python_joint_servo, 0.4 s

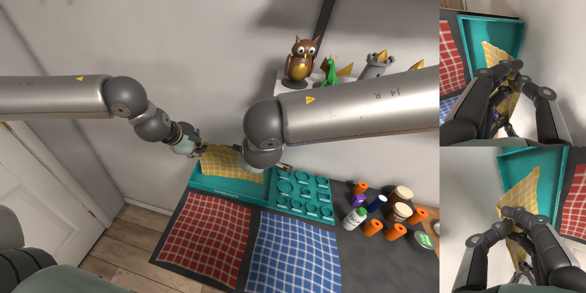R joints 116 5 -108 113 -70 -21 21, 542 61 220, 61 12 -78, -79 9 -61, 0, tips 0 -9 145, 23 -8 143, 0 7 149, -23 -4 144. L joints 115 64 -110 134 -62 -23 -21, 543 236 222, 61 -13 -78, 79 9 61, 0, tips 0 5 145, 23 6 143, 0 -11 150, -23 4 144. Torso joints 789. Base. Camera 134 28 651, 69 22 -69, 31 -95 0
right.servo_j([2.024, 0.084, -1.884, 1.975, -1.220, -0.363, 0.369])
right.gripper.move(0.000)
right.move_thumb(0.000, -0.009, 0.145)
right.move_index(0.023, -0.008, 0.143)
right.move_middle(0.000, 0.007, 0.149)
right.move_ring(-0.023, -0.004, 0.144)
left.servo_j([2.003, 1.109, -1.925, 2.332, -1.085, -0.407, -0.375])
left.gripper.move(0.000)
left.move_thumb(0.000, 0.005, 0.145)
left.move_index(0.023, 0.006, 0.143)
left.move_middle(0.000, -0.011, 0.150)
left.move_ring(-0.023, 0.004, 0.144)
torso.move(0.789)
base.move(0.000, 0.000, 0.000)

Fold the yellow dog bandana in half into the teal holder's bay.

right.move_thumb(0.000, 0.006, 0.137)
right.move_index(0.023, -0.008, 0.142)
right.move_middle(0.000, -0.008, 0.142)
right.move_ring(-0.023, -0.007, 0.142)
left.servo_j([2.002, 1.110, -1.925, 2.332, -1.084, -0.407, -0.377])
left.move_thumb(0.000, -0.011, 0.136)
left.move_middle(0.000, 0.007, 0.142)
left.move_ring(-0.023, 0.005, 0.143)
